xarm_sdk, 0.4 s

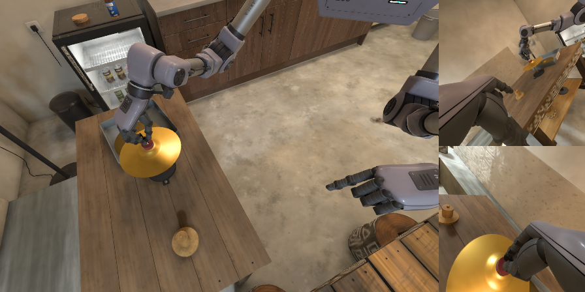R 560 -472 984, 0 0 -100, 95 -33 0, 6, tips 16 32 125, 21 51 126, 5 56 126, -11 49 122, -28 48 109. L 528 84 1026, 15 -33 -93, -37 86 -36, 71, tips 15 12 123, 26 -104 125, 5 -44 74, -11 -40 66, -27 -37 60. Base. Camera 789 -79 1448, -51 -30 -81, -43 90 -7
right.set_servo_cartesian([559.8, -471.6, 984.4, 179.9, -0.3, 71.0])
right.set_gripper_position(56)
right.move_thumb(15.5, 32.1, 124.7)
right.move_index(20.7, 51.2, 125.8)
right.move_middle(5.0, 55.5, 125.6)
right.move_ring(-11.0, 49.5, 121.7)
right.move_little(-28.3, 48.3, 109.0)
left.set_servo_cartesian([527.9, 83.6, 1025.7, -159.0, 0.5, -156.7])
left.set_gripper_position(627)
left.move_thumb(15.0, 11.9, 123.1)
left.move_index(25.8, -104.3, 124.8)
left.move_middle(5.0, -43.7, 74.2)
left.move_ring(-11.3, -40.2, 66.2)
left.move_little(-27.0, -37.4, 59.7)
base.move(0.0, 0.0, 0.0)

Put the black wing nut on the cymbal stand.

right.set_servo_cartesian([560.7, -471.1, 982.4, 179.9, -0.3, 71.0])
right.set_gripper_position(0)
right.move_thumb(15.9, 49.4, 119.3)
right.move_index(19.8, 42.4, 122.5)
right.move_middle(5.0, 49.9, 123.2)
right.move_ring(-11.0, 45.7, 119.9)
right.move_little(-28.7, 48.2, 109.0)
left.set_servo_cartesian([528.0, 83.7, 1025.7, -159.0, 0.5, -156.7])
left.move_thumb(14.9, 11.8, 123.5)
left.move_index(26.3, -105.2, 124.8)
left.move_middle(5.0, -43.7, 74.3)
left.move_ring(-11.3, -40.2, 66.3)
left.move_little(-27.2, -37.2, 59.1)
base.move(0.0, -0.1, 0.0)
